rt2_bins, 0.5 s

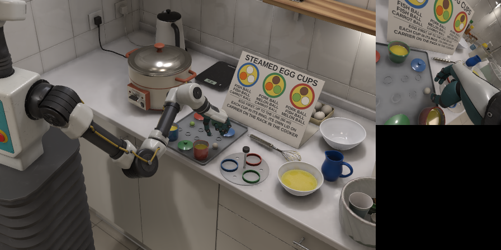R 486 -502 83, 0 0 -100, 61 -80 0, 32, tips 15 23 124, 24 71 126, 7 70 125, -10 40 66, -21 39 59. Base. Camera -952 -1046 1236, 73 34 -59, 42 -91 0

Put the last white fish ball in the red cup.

0 129 127 122 128 128 128 169 128 128 128 128 128 128 128 128 128 128 128 128 128 128 128 128 128 128
